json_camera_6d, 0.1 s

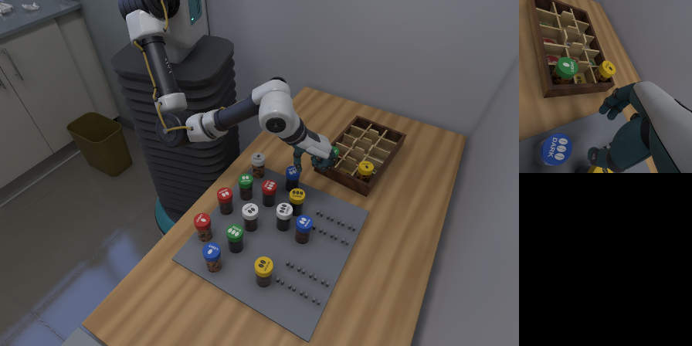R 139 -17 885, 1 69 72, 99 -12 11, 48, tips 15 15 125, 24 79 126, 6 78 125, -10 41 65, -22 39 58. Base. Camera 757, 0 -69 -72
{"arm": {"position": [0.139, -0.017, 0.885], "rotation": [-0.159, -0.710, 0.686, 0.987, -0.118, 0.107], "gripper": 0.048, "thumb": [0.015, 0.015, 0.125], "index": [0.024, 0.079, 0.126], "middle": [0.006, 0.078, 0.125], "ring": [-0.010, 0.041, 0.065], "little": [-0.022, 0.039, 0.058]}, "base": [0.000, 0.000, 0.000]}

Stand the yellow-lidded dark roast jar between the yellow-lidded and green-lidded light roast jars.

{"arm": {"position": [0.114, 0.009, 0.863], "rotation": [-0.164, -0.712, 0.683, 0.986, -0.122, 0.110], "gripper": 0.048, "thumb": [0.015, 0.015, 0.125], "index": [0.024, 0.079, 0.126], "middle": [0.006, 0.078, 0.125], "ring": [-0.010, 0.040, 0.066], "little": [-0.021, 0.039, 0.060]}, "base": [0.000, 0.000, 0.000]}
